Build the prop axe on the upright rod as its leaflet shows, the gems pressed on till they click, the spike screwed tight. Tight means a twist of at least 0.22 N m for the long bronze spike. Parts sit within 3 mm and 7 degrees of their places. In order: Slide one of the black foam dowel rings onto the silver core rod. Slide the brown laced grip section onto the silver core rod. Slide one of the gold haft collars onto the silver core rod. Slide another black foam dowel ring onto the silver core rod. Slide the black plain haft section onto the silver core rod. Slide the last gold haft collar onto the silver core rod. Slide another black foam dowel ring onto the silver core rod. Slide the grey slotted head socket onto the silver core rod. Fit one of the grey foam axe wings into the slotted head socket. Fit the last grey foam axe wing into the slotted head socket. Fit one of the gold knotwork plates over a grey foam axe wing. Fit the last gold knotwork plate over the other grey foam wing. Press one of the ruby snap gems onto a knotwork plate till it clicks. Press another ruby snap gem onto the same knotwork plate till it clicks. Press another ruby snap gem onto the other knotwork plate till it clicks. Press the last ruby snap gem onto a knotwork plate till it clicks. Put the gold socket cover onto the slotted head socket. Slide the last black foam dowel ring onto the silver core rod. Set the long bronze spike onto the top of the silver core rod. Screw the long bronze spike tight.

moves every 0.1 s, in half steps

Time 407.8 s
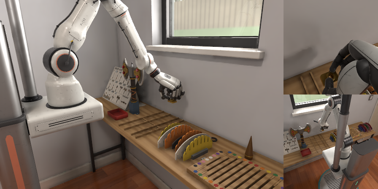C516 R540592538509598520595497470009t524544655i525585657m509564591r486560581l469559574e456449492

R429418520t501507497
R428420519499498502500
R428422519497496503500r499501499
R426420520497496503500
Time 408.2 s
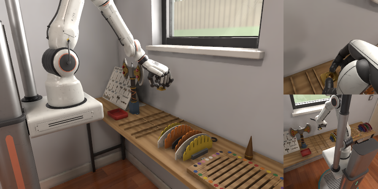C516 R524574542510598519596496471009t524544655i525585657m509564589r486561580l469559572e439439484

R426420523
R426424523
R425424525499496504500
R424426526
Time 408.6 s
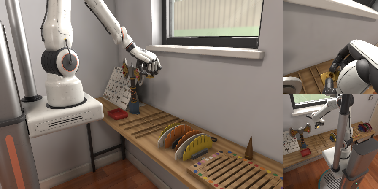C516 R508557548510598519596495472009t524544655i525585657m509564589r485561580l469559572e425434473

R424428532499496504500
R426430539
R429434547500496503500
R431440557
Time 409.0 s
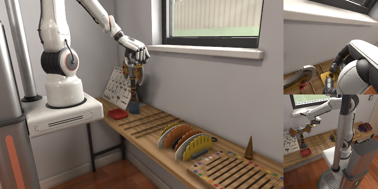C516 R492542558510598519596495474009t524544655i525585657m509564589r485561580l469559572e418432465

R436448569500496506500
R447458581502494507500
R462472592
R475484598503496505500
